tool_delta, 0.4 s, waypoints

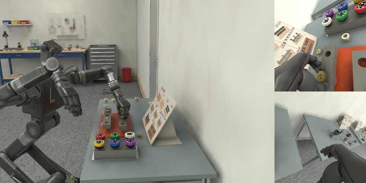R -304 387 1103, 0 100 1, 72 1 -70, 96, tips 15 -12 123, 21 106 124, 4 106 125, -13 107 122, -28 104 102. L -106 614 1606, -1 100 0, -65 -1 76, 33, tips 15 -22 125, 23 -71 125, 6 -70 125, -10 -42 58, -22 -41 52. Base. Camera 706, 0 26 97, 100 1 0

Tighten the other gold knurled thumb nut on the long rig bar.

R500500499500500500500 L500499499500501410499t500501500i500500500m500499501r500501506l501501505 B500500500
